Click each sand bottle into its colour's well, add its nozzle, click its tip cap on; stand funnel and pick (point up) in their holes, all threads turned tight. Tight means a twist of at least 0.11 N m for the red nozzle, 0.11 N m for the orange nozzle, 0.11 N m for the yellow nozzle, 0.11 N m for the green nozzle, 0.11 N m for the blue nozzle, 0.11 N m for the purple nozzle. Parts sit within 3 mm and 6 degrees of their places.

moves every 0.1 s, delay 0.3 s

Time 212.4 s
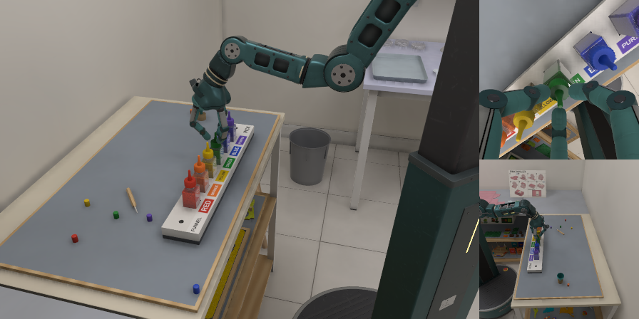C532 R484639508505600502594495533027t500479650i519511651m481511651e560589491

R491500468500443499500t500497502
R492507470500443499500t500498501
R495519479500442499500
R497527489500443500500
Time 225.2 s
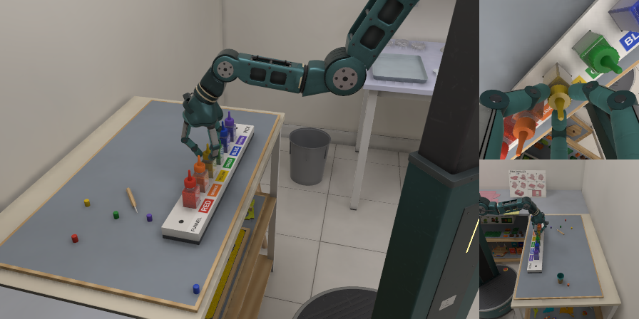C532 R480647493506600500600494500026t500479652i519511651m481511651e559589484

R501500499499448500500
R501500500499445500500i501501501
R500500500500444500500t500498501i502501501m498501501
R500500500500444500500i502501501
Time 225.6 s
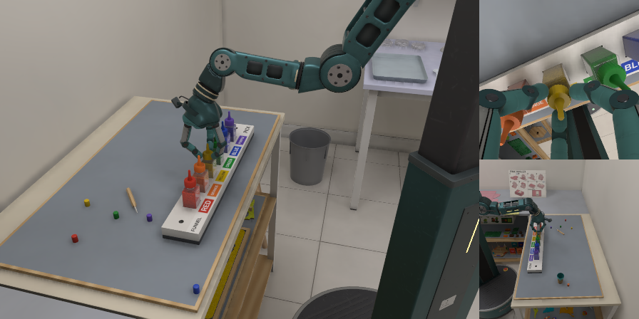C532 R480647493506600504584493553028t500477651i519511650m481511650e556587487

R500500500500444500500t500497501i502501501m497501501
R500500500500445500500t500498501i502501501m498501501
R500500500500445500500m498501501
R500500500500445499500
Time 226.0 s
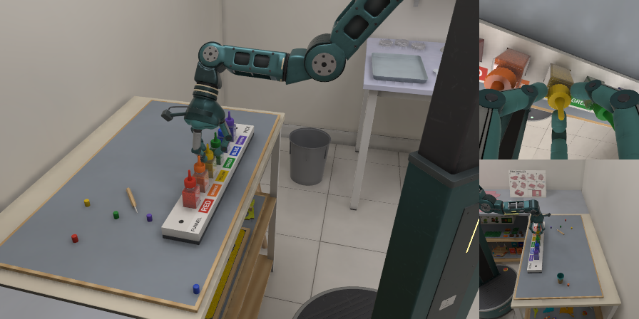C532 R480647493501600507521493598032t500475652i521512651m479512651e547581491

R500499500500444499500
R500499500499444500500
R500499500499444500500
R500500500500445500500
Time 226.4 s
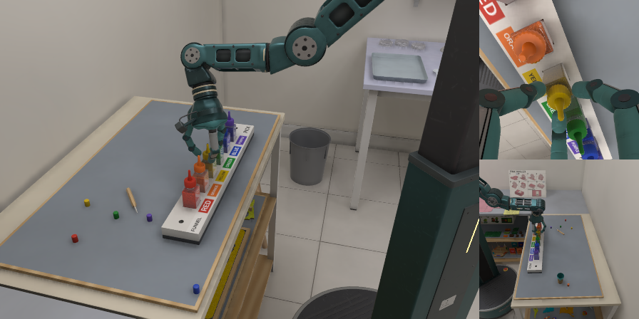C532 R480647493496600506446492584035t500474652i522513652m477513652e535572491

R500499500501444500500
R500500500500445500500
R500499500500444500500
R499500500500444500500
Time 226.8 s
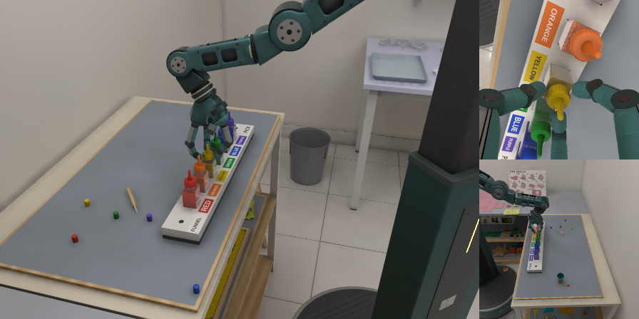C532 R480647493493600501402493520036t500474652i522513652m477513652e528564488

R500500500501445500500
R500500500501445500500
R501500500501445500500
R501500500501451500500
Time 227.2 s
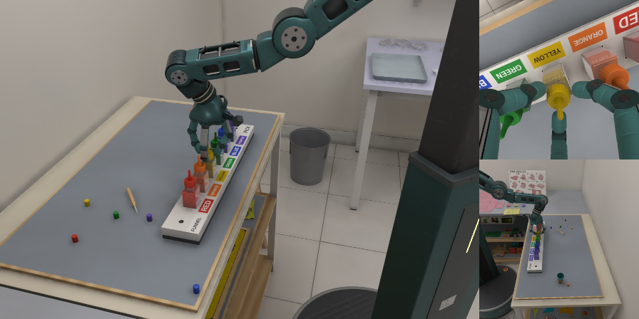C532 R479647493494600495417492445036t500474652i522513652m477513652e531569483

R501500500500460500500
R500500500500476500500
R500500500500491500500
hold
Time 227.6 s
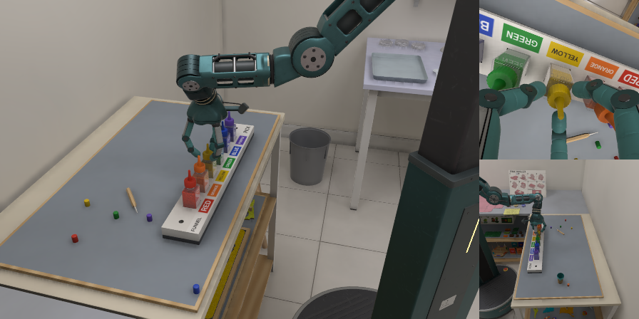C532 R480647493498600493472493404036t500474652i522513652m477513652e541578480

hold
Rt500503500i498499500m502499500
R500500500500501500500t500505500i496498500m504498500
Rt500505500
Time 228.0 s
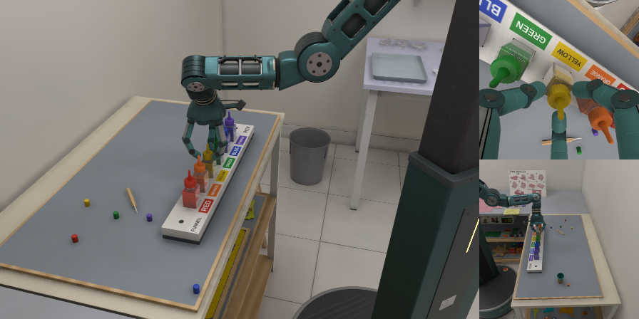C532 R480647493499600493480493402035t500474652i522513652m477513652e542579479

R500500500500503500500t500505500i496498500m504498500
R500500500500516500500t500501500i499500500m501500500
R500500500500532500500t500514493i483490491m516491491
R500500500500546500500t500520489i475486484m524486485
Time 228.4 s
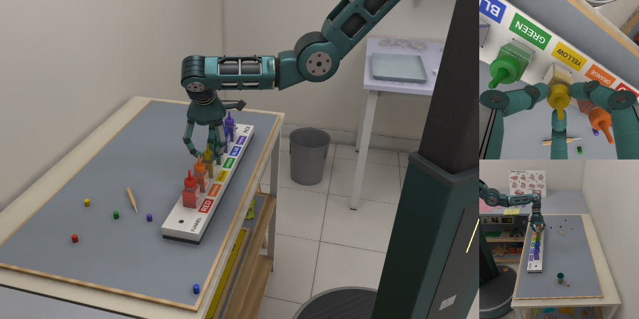C532 R480647493499600493478493403027t500479653i519511652m481511652e542579479

R500500499500554500500t500516492i481489488m519489489
R500499499500558500500t500518490i478487486m521488487
R500499500500559500500t500522488i474485483m525486484
R500499500500559500500t500526485i470483478m529483479
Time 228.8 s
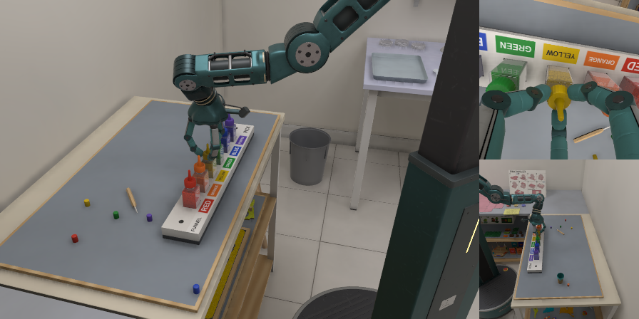C532 R480648493495600495428493431021t500481652i517510651m484509651e534572481

R500499499500559500500t500529482i467481473m532481474
R500499499499559500500t500531479i464479469m535480470
R499499499499559500500i464479470m535480471
R499498500499559500500m535479470
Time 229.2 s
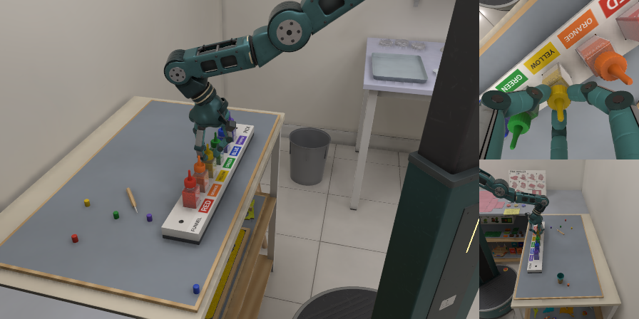C532 R480648493493600501401493508021t500481651i516509651m484509650e527563487

R499498499500559501500t500533478i463478467m536479468
R499498499500559501500
R499498500500559501500
R499498500499559500500i463478467m537478467
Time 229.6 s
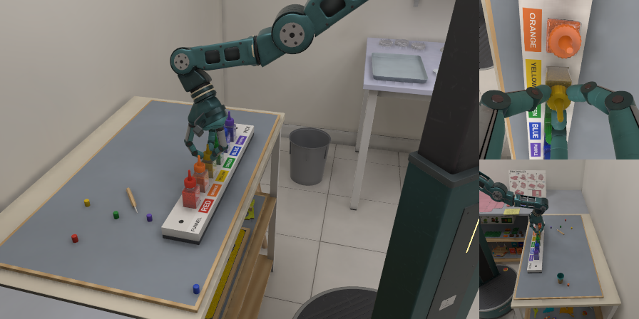C532 R480648493496600506440493579020t500481651i516509650m484509650e534570491

R499498500499559500500
R499498500500559501500
R499498500500559501500
R499498500500560501500i463478468m536478468
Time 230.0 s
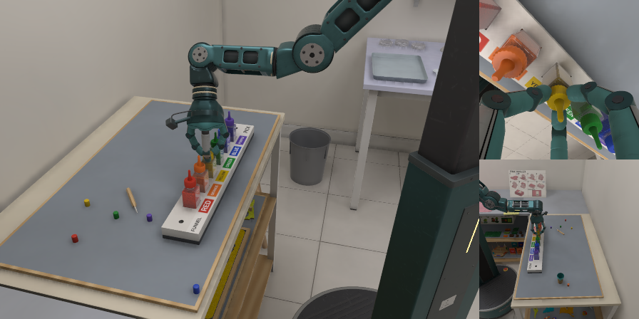C532 R480648493502600507519493598020t500481651i516509650m484509650e546581491

R499498500500558501500t500528483i468481475m532481475
R499498500500552501500t500531479i465479470m535479470
R499498501500544501500t500532478i463478467m536478468
R500499500500527500500t500531479i463478467m537478468
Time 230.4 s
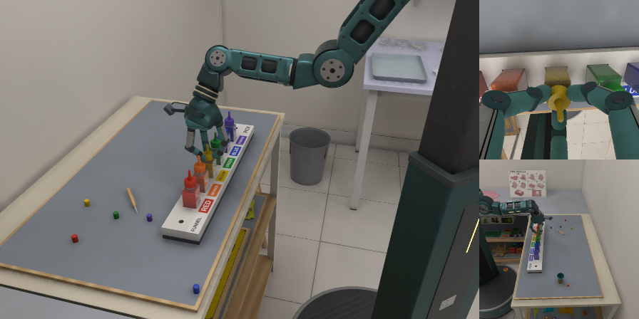C532 R480648493506600503585493552021t500482651i516509651m484509650e556587487

R499498499500511500500i464479468m537478468
hold
Rt500530480i462478467m538477466
R501499500501503500500
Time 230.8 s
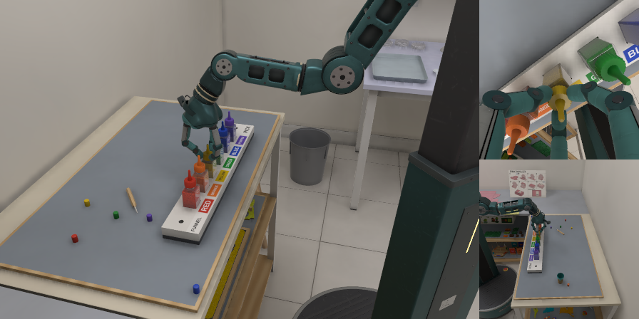C532 R479648493507600501599493515020t500483650i516509651m483510651e558589485

R501499500500509500500
R501498500500514500500
R501498500500511500500
R501499500500506500500
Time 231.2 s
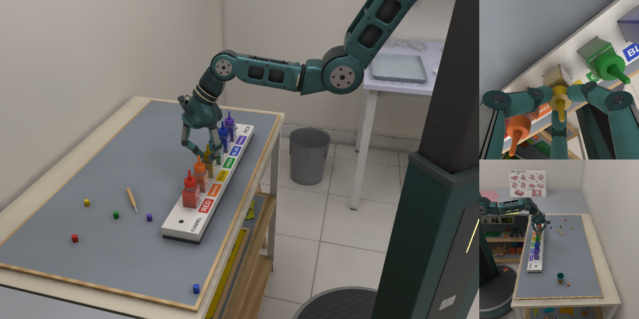C532 R479648493507600501599493511020t500483650i516509651m483510651e558589485

hold
hold
Rt500523486i469483477m531482477
R501499500501503500500t500508496i488493494m512493494
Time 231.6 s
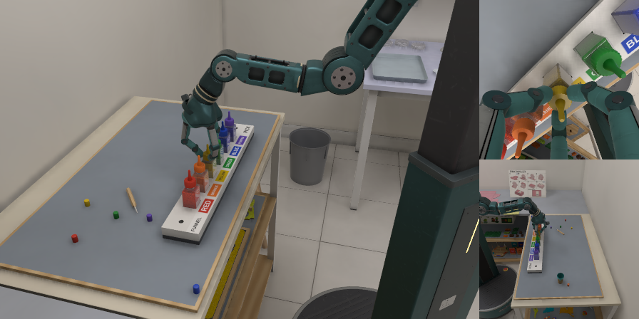C532 R479648493507600500600493502020t500483650i516509651m483510651e558589484

Rt500499500i500500501m500500501
R501498499500500500500t500499500i501501500m499500500
R500489499500486500500t500499500i501501500m499500500
R500479499500469500500t500499499i501501499m499501499
R499469496500454500500
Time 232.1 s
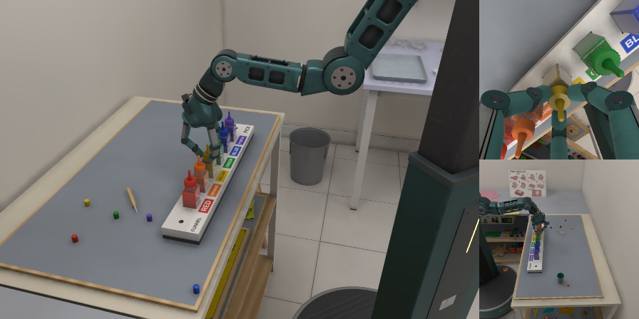C532 R479648493507600500600493501024t500480651i518510652m482511652e559589484

R499468491500445499500t500497500i503502500m497502500
R495476482501441499500t500496502i503502501m497502501
R493489474501440498500t500496502
R492500468502440498500i502501501m498501501
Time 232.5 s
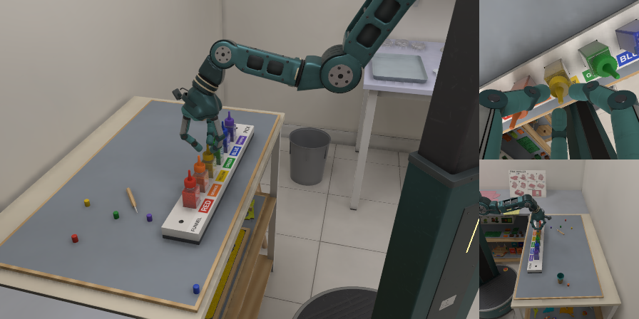C532 R479638492506600504588493548027t500479650i519511651m481511651e555587487

R492508470502441499500t500498501
R494519479501441500500
R497527489500441500500
R500526496500441500500
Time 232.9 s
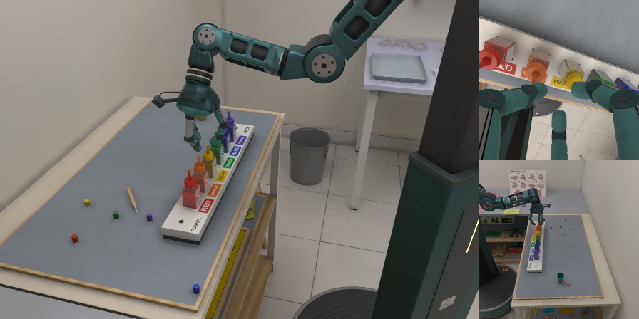C532 R477635481502599511522489597034t500475652i522513652m478513652e543580484

R501520499500440500500
R501511500500440500500
R500504500500440500500
R500500500500441500500
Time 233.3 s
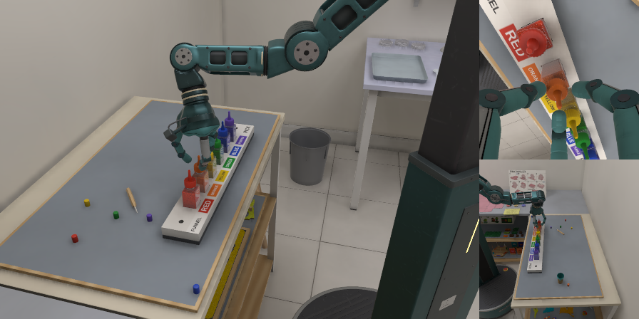C532 R475644477493599510442488581035t500474653i522513652m478513652e532570482

R501499500500440499500
R501500501500441499500
R500500500500440500500
R500500500500440500500
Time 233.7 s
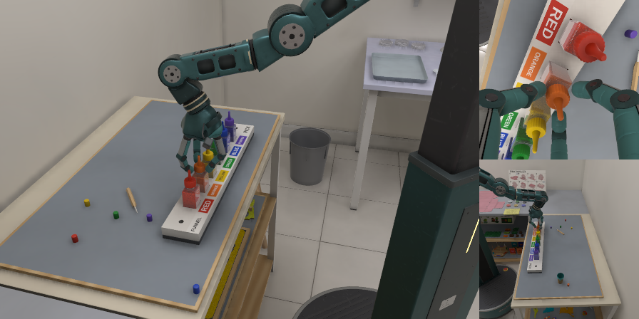C532 R475646477488599500401488499035t500474653i522513652m478513652e526563478

R500500500500440500500
R500500500501441500500
R500500500501441500500
R500500500500440500500
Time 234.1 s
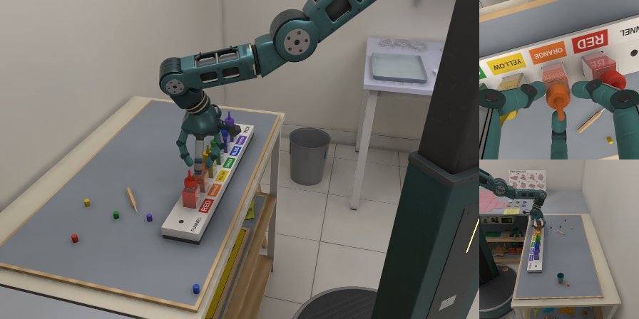C532 R475646477492599491435488425035t500474653i522513652m478513652e532569474

R500500500500440500500
R500500500500441500500
R500500500500441500500
R500500500500441501500
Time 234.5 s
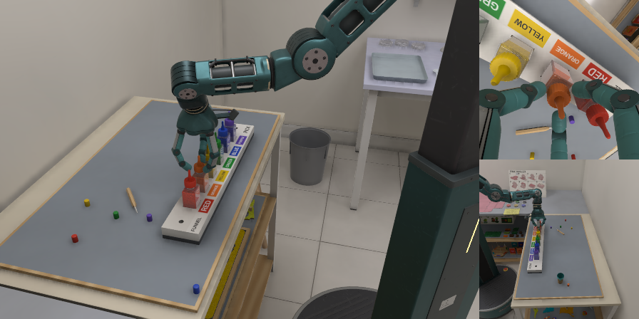C532 R475646477501599488503488401035t500474653i522513652m478513652e542578474

R500500500500442501500
R500500500500447501500
R500500501500457500500
R500500501500474500500
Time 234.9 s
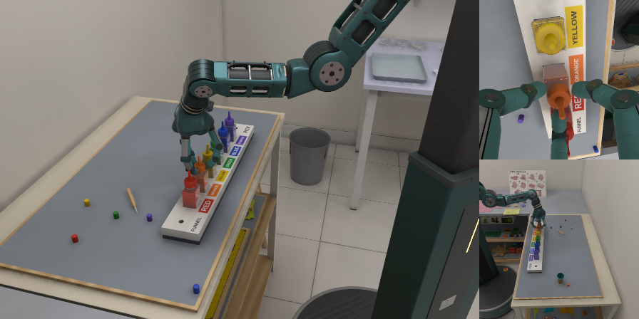C532 R475646477509599493576488437035t500474653i522513652m478513652e550584476

hold
hold
R501500500500500500500
hold
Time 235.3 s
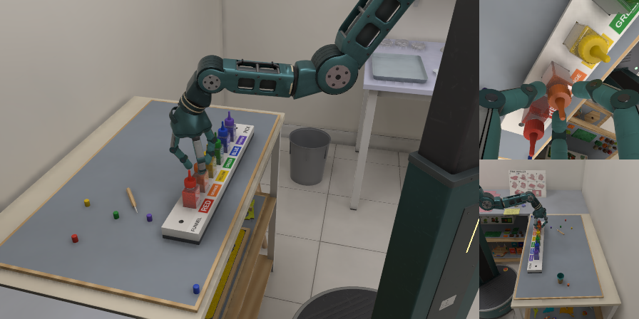C532 R475646477511599498598489482035t500474653i522513652m478513652e552586478

hold
R500501500500501500500t500503500i498499500m502499500
Rt500506500i496498500m504498500
hold
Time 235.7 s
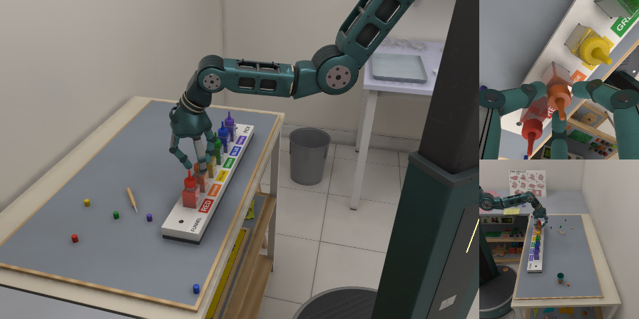C532 R475646477511599498598489482035t500474653i522513652m478513652e552586478

R500499500500503500500t500504498i495497498m504497498
R501500500500516500500t500514494i482490491m518490491
R501500500500531500500t500516492i480488489m520488489
R501500500500545500500t500520490i476486486m524486486
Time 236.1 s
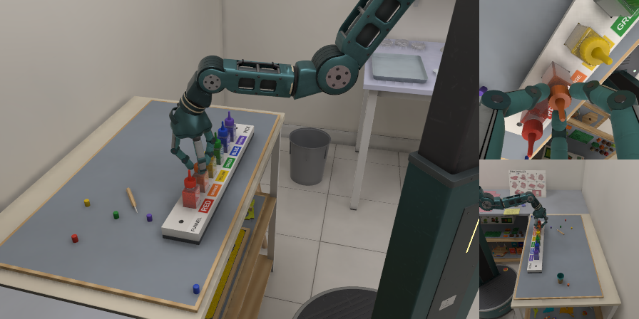C532 R475646477511599498597489480026t500479652i519511652m481511652e552586478

R501499500500553500500t500520490
R501499500500557500500i478487486m522487486
R501499500500558500500t500518492i480488488m520488488
R501499500500559500500t500516492i481489489m519489489
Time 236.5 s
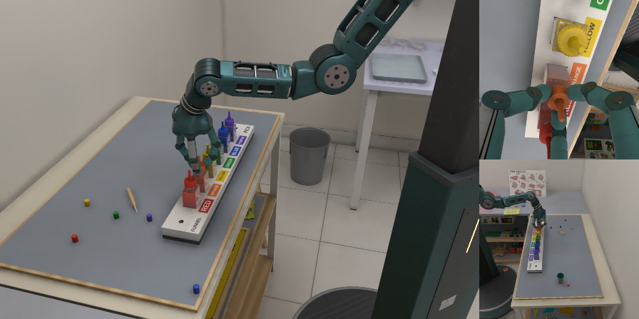C532 R475647477508599492571489431021t500481652i516509651m484509651e549584475

R501499500500558500500t500515493i483489490m517489490
R501500500500558499500t500514493i484490491m516490491
R500500500500558499500t500513494i486491492m514491492
R500499499500558499500i486491493m514491493
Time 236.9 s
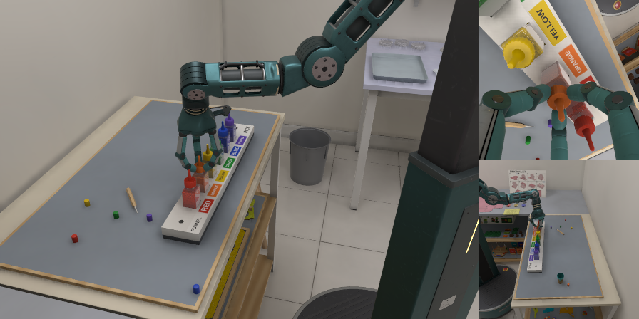C532 R476647477499599488497488401022t500481652i516509651m483510651e541578473

R500499499500558500500t500512495i487491493m513491493
R500499499500558500500i487491493m513491493
R500499499500558500500t500511495i488492493m512492493
R500500499500558500500i489492494m511492494
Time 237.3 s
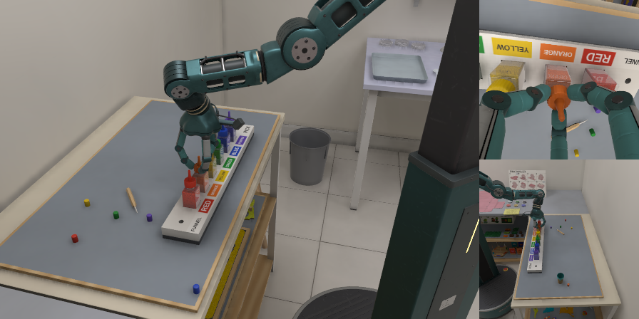C532 R476647477492599493425489435022t500481652i517510652m483510651e530568474

R500500499500558500500t500510495i489493494m511492494
R500500499500558500500t500510496i490493495m510492495
R499500499499558500500i490492495m510492495
R499500500499558501500t500511495i489492494m511492494
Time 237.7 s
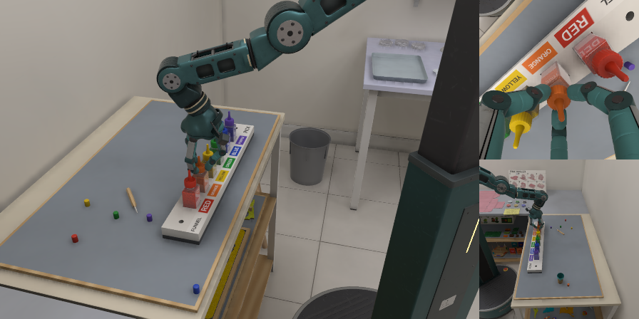C532 R476647477489599502401489511022t500480652i517510652m483510652e526562479

R499500500500558501500i489492494m511492494
R499500500500558500500t500510496i490492495m510492495
R499500500500557500500i490493495m510492495
R499500500500558500500i491492495m510492495
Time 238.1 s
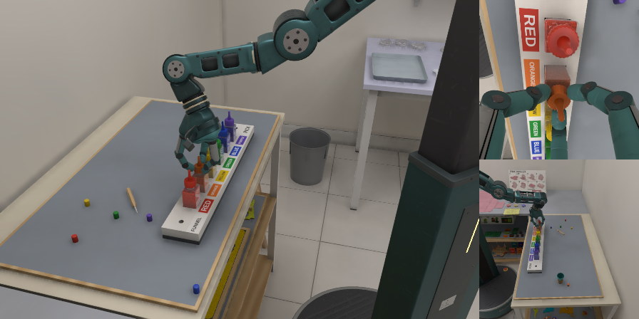C532 R476647477493599510441488580022t500480652i517510652m483510652e533571482

R499500500500558501500t500509496i491493495m509492495
R500500500500558501500t500508496i492493495m509492495
R500500500500558501500t500507497i493494496m508493496
R500500501500558500500i493494496m507493496
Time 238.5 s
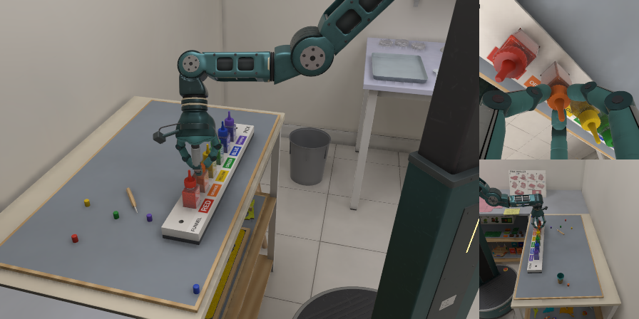C532 R475647477504599511529488595023t500480652i517510652m483510652e542579483

R500500501500557500500t500509496i491493495m509492495
R500500500500551501500i491492495m509492495
R500500500500542501500i491492495m509492495
R500500500500525500500i491492495m510491494
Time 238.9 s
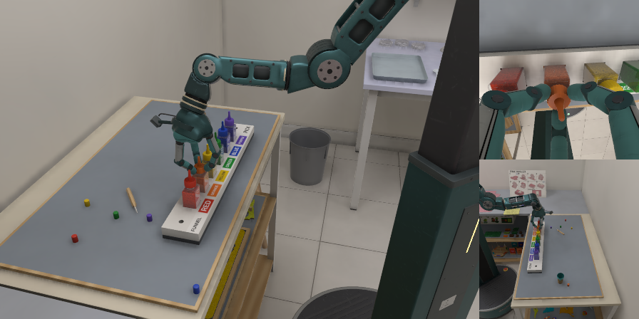C532 R475647477510599506584488553023t500480652i517510652m483510652e550585481

R500500500500510500500t500510496i490492495m510491494
Ri490492495m510491494
Ri490491494m510491494
Rt500507497i492493496m508493496
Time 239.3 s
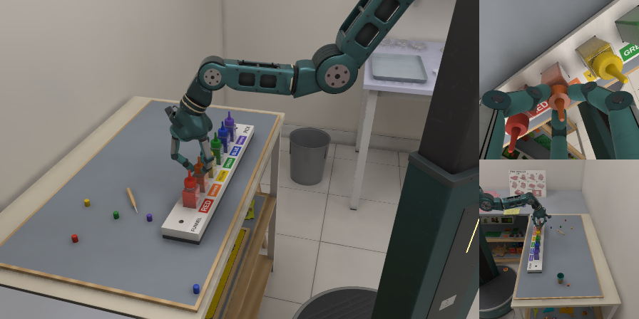C532 R475647477511599502598489516023t500480652i517510652m483510652e552586479

Rt500502499i497498499m503498499
R500499500500501500500t500499500i501500500m499500500
Rt500499500i501501500m499501500
R500500500500498500500t500498500i502501500m499501500
R500500500500484499500t500498500i502501500m498501500
R501500499500468499500t500497500
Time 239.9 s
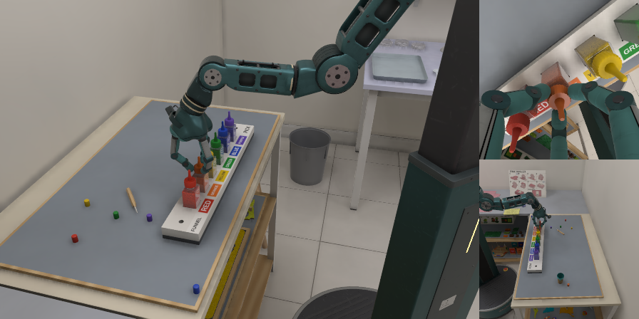C532 R475647477511599502598489515026t500479652i519511652m481511652e552586479

R501500500500454500500i502501500
R501500500500446500500t500498500m498501500
R500500500500443500500
R500500500500442500500t500499500i501501500
